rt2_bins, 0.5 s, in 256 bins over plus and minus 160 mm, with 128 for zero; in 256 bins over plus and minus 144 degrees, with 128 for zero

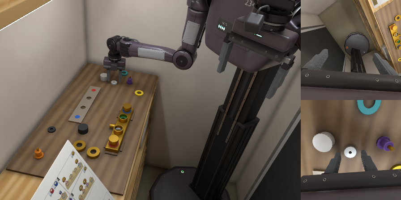R 267 -539 43, 0 1 -100, -84 54 0, 48. L 353 229 532, 0 0 -100, 19 -98 0, 110. Base. Camera 808 488 809, -49 -62 -61, -83 54 11

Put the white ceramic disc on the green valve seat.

0 128 128 117 128 128 128 191 128 128 128 128 128 128 0 128 128 128
